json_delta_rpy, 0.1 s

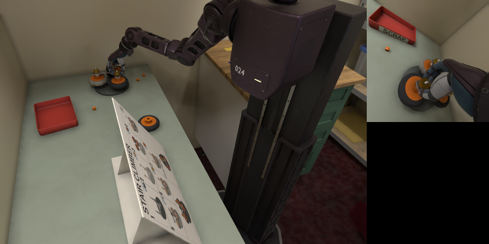R 195 -681 104, 0 1 -100, 75 -66 -1, 26, tips 14 20 104, 21 59 105, 6 59 104, -8 33 51, -18 33 46. Base. Camera 629 372 746, -47 -60 -65, -80 61 2

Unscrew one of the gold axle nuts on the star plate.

{"arm": {"position": {"x": 0.3, "y": 0.1, "z": -0.4}, "rotation": {"roll": -0.2, "pitch": 0.0, "yaw": -12.9}, "grip": 0.34, "ring": {"ring_x": 0.0, "ring_y": -0.1, "ring_z": 1.5}, "little": {"little_x": 0.2, "little_y": 0.0, "little_z": 0.9}}}
